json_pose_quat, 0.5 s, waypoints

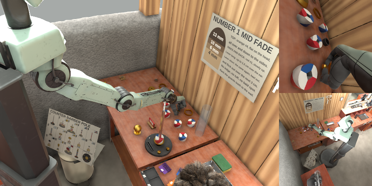R 783 -288 765, 2 -41 -91, 100 5 0, 4, tips 22 38 129, 25 70 130, 8 52 81, -13 49 73. Base. Camera -323 -575 1836, 68 37 -64, 51 -86 5
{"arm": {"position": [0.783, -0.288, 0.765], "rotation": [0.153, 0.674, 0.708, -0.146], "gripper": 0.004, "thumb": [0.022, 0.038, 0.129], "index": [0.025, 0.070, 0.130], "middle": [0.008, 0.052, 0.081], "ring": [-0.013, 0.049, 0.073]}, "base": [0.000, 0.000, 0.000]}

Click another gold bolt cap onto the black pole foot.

{"arm": {"position": [0.783, -0.288, 0.792], "gripper": 0.000, "thumb": [0.023, 0.041, 0.128], "index": [0.025, 0.066, 0.129], "middle": [0.008, 0.053, 0.078], "ring": [-0.013, 0.050, 0.069]}}
